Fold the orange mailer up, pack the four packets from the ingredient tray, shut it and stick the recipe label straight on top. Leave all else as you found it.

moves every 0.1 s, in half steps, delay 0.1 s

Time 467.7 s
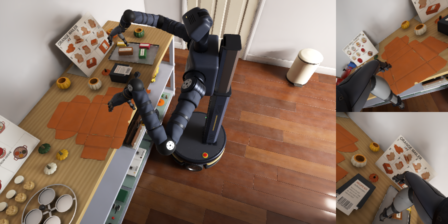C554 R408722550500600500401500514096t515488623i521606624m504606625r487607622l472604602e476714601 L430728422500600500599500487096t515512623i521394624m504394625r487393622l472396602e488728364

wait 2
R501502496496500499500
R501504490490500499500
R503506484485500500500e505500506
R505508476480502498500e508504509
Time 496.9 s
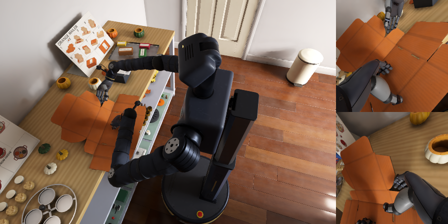C554 R387759459507542409418554519055t515512624i521581625m504582625r488583622l473584609e479707484 L423772417506600497589494455081t515501624i521402625m504407624r488405622l473405607e438725326

R502494480501500504500 Lm501486501
R513486485502500513500 Li500504500m501486501
R525480487504498520500 L501520498
R535476488505498525500 Lm502486502
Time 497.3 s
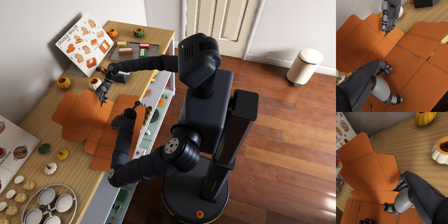C554 R386757455506544410415550518055t515512624i521581625m504582625r488583622l473584609e482708487 L423772417506600497589494455079t515501624i521406625m504406624r488405622l473405607e438725326

R544474486504500528500i500496500 Li500501501
R550478486506498529500i500497500
R552486486506498529500e575504541 Li500498500m502486501
R552494488504498528500e576508533
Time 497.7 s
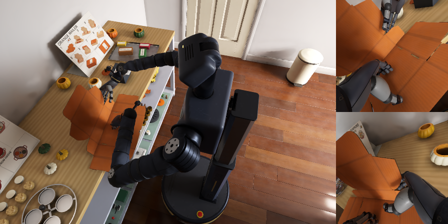C554 R395752452497548413407530520055t515512624i521581625m504582625r488583622l473584609e498710499 L423771417506600497589494456079t515501624i521407626m504406625r488405622l473405607e438725326

R553500489504498528500e572514526
R555506489504500528500
R555512489504500528500
R549516490505498526500
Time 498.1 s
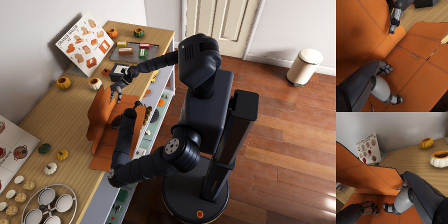C554 R406751450488550414403510520055t515512624i521580625m504583626r488583622l472585609e514713505 L423771417505600497589494456080t515501624i521406625m504406626r488405622l473405607e438725326

R542520492504498522500i500499500m501497499l500499501 Lm501486500
R534524491502500520500i500500501
R529526494501500517500i500501500m500495499
R518520495501500511500
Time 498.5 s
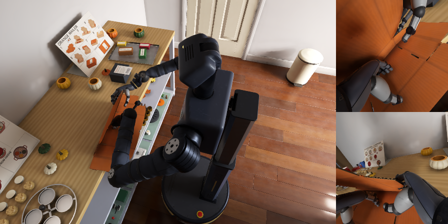C554 R417754448476550417403487520055t515512624i521580626m504585625r487584622l473585609e527720504 L423771417505600497589494456080t515501624i521406625m504406625r488405622l473405607e438725326

Ri500502499m500496500r501498500l499498500 Lm502485500
Rm500495500
R501504498499498498500r502497500l499496501
hold
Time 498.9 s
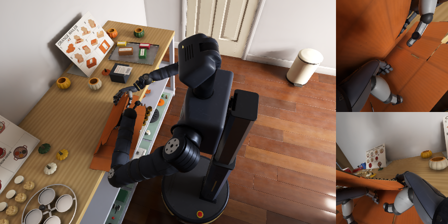C554 R419756448473549417404482520056t515512624i521582625m504583625r486584622l473587609e531723502 L423772417506600497589494456080t515501624i521406625m504406625r488405622l473405607e438725326

Rm500494499r502496499l499495501
R494502498497498495500l498495501 Lm501485500
R463490504495496482500r502496499
R431478513492492464500
R408480522492494452500r502498500
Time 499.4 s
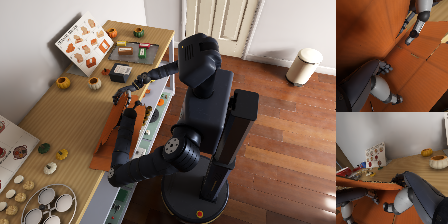C554 R416754448477550416403487519054t515512624i521582625m504579625r487582621l473582610e526721503 L423772417505600497589494456080t515501624i521406625m504405625r488405622l473405607e438725326

R401492531491498447500e379450487 L496522499
R417506554491500453500m499500500r500501501e399462476
R444512581494502463500r499502501l495503499 L496522499m501488501
R479500604498502480500m500502500l498503499
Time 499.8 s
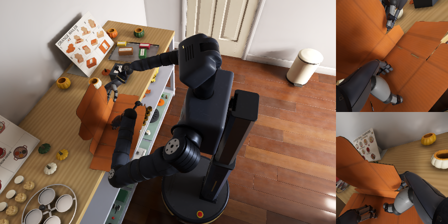C554 R399751455497548413404522516054t515512624i521582625m504579625r489580621l473581610e502711501 L423772417506600498589494455080t515501624i521406625m505405625r488405622l473405607e438725326

R505492614500500494500r499501500l500503499 L498522499
R510494586501498498500m500502500l501502500
R501498546504496499500
R496504522511486503500
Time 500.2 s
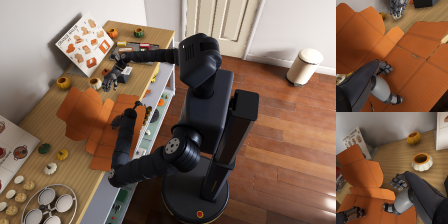C554 R398750476501547412406531515055t515512624i521582625m504581625r488582622l472584609e497707500 L423772417505600497589494455080t515501624i521406625m504405625r488405622l473405607e438725326

R497506516516478509500
R497508516521468515500
R497510518528460517500
R497512516535452521500 L498522499
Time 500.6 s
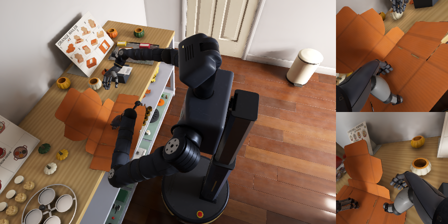C554 R399751481511558419403523503055t515512624i521582625m504581625r488582622l472584609e491705497 L423772417505600497589494455080t515501624i521406625m504405625r488405622l473405607e438725326

R498512514539446524500
R501510511540440527500
R502510507543436530500
R498512508543438530500
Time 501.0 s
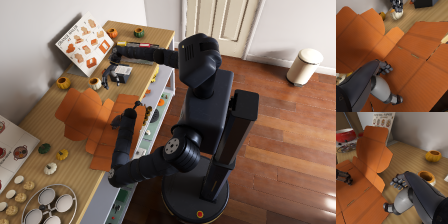C554 R400753484526581447406509468055t515512624i521582625m504581625r488582622l472584609e480700490 L423772417506600497589494455080t515501624i521406625m504405625r488405622l473405607e438725326

R493514510542440527500 Lm501487500
R491516508538444526500e492486500
R492518506533450522500
R496518507528458519500
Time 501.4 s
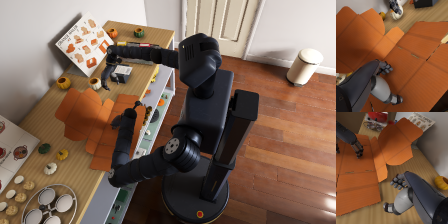C554 R400756487521597488428507431055t515512624i521582625m504581625r488582622l472584609e478696488 L423772417506600497589494455080t515501624i521406625m504405625r488405622l473405607e438725326

R501520502522466517500
R504522501517476512500
R504526499510484507500
R504538495503492503500
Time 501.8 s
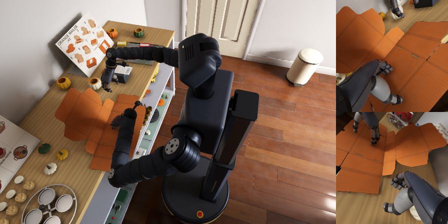C554 R400760488508599510448513416055t515512624i521582625m504581625r488582622l472584609e481697491 L423772417506600497589494455080t515501624i521406625m504405625r488405622l473405607e438725326

R504546493 Lm501488501
R502546492
R505540497
R506528500
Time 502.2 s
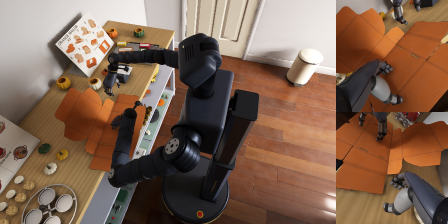C554 R402768487507599512451514414055t515512624i521582625m504581625r488582622l472584609e482702491 L423772417506600497589494455080t515501624i521406625m504405625r488405622l473405607e438725326

R508516500
R513508500
R520506498
R519504499500504500500e527496527 L499522498498504493500
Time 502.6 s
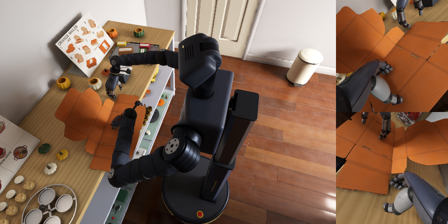C554 R404772486506599512451514414055t515512624i521582625m504581625r488582622l472584609e485704493 L423772417506600497589494455080t515501624i521406625m504406625r488405622l473405607e438725326

R516504501500506500500 L499522496496506493500
R518504501499508498500i501500501m500501501 L498522493495508494500
R523504501499508498500 L498522493495510494500
R523504499501508498500i502499500 L498522491496510493500m500491501
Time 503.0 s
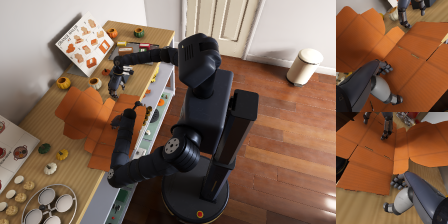C554 R409772486507599512446514417055t515512624i520583625m504582625r488582622l472584609e491703498 L423772417505600497587494452081t515501624i521406625m504403625r488405622l473405607e438724325

R523504499499508498500 L498522491498510493500
R521504500498508499500i503498500 L498522491498508493500m500496501
R515504498498506499500 L500522492496506493500m500497501
R509502498 L500522494495504494500m499498501
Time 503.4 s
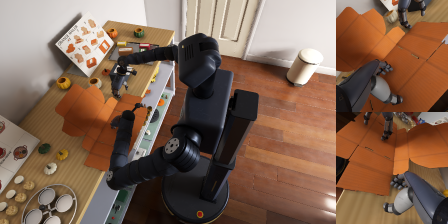C554 R414772486507599511441513421056t515512624i520583625m504582626r488582622l472584609e498703502 L422771416505600497584494446083t515501624i521406625m505400625r488405622l473405607e437724323

R502502499501500498500 Lm499499501
Lm499500501
Lm499500501
Lm499501501
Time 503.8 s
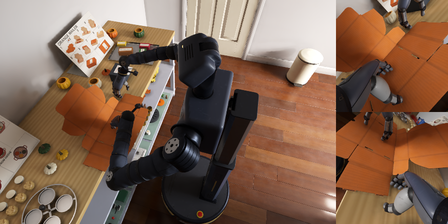C554 R415772486507599512439514422056t515512624i521582626m504582626r488582622l472584609e499703503 L422772416505600497583495444082t515501624i521406625m504401625r488405622l473405607e437723322

Ri501498500 Lm499502502
L502518494
L501500498m499503502e492490506
L500480500m499504502
R500502500 L493468494497498497500m500504500
L486468477500494500500
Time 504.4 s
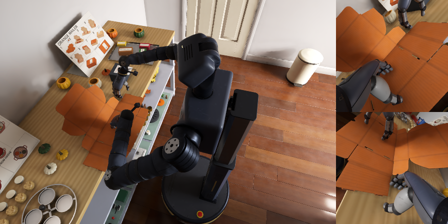C554 R415772486508599511440514421055t515512624i522581625m504582626r488582622l472584609e499703503 L422770416507600496583492444081t515501624i521406625m503404627r488405622l473405607e436722323

L473476444505488506500m501500499
Ri499500500 L461482415505484510500
Ri499501500 L453488400506482508500e512480405
Rm501500500 L449492399505482506500e514474406
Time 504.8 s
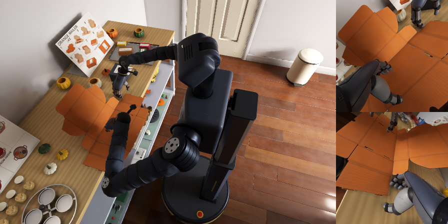C554 R415772486508599511440514421055t515512624i522580625m504582626r488582622l472584609e499703503 L416764405503600498587497451080t515501624i521406625m504406626r488405622l473405607e436719312

Rm501500499 L445496400500486500500e515470415
L441498403496490493500e514466425
Ri500501500 L438496408495492490500e511460436
Ri500501500 L435496418495494488500
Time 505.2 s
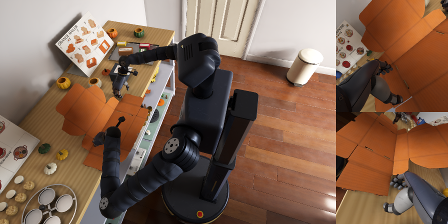C554 R415772486508599511440514421055t515512624i521581625m505582625r488582622l472584609e499703503 L404762383503600499592497461080t515501624i521406625m504405626r488405622l473405607e439712293

Rm499500501 L435500445497496491500
L437504475497498495500
Ri500501500 L441516495
L448528505
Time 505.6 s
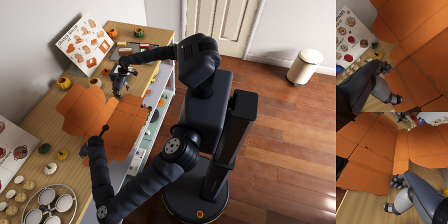C554 R415772486508599511440514421055t515512624i521581625m504582625r488582622l472584609e499703503 L390762370510599497593490464080t515501624i521406625m504405626r488405622l473405607e439707287

L467536505
Ri500501500 L487536500
Rm501500500 L500528500
L507518498
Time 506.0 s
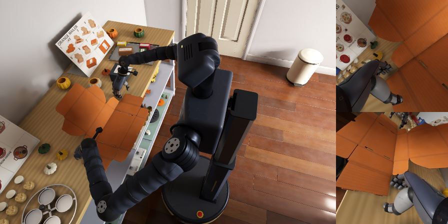C554 R415772486508599511440514421055t515512624i521581625m504582626r488582622l472584609e499703503 L383768370510599497593489464080t515501624i521406625m504405626r488405622l473405607e438710292

L514508496
L521502492
Ri499501500m499500500 L525502493500496500500
L525502495500494500500m500501499
